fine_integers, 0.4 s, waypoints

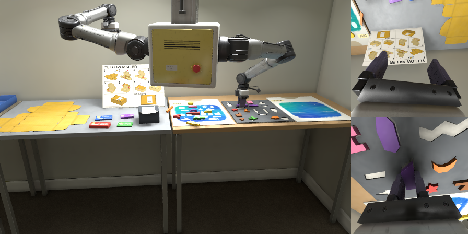R 500 -307 37, 0 0 -100, -97 -25 0, 25. L 366 515 446, 0 0 -100, 0 100 0, 94. Base. Camera -1267 -189 613, 92 17 -36, 18 -98 -1
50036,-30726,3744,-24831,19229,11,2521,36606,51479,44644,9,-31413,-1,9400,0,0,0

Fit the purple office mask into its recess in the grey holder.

49971,-30729,2584,-24819,19245,9,1939,36589,51473,44674,9,-31413,2,9400,8,-1,-4
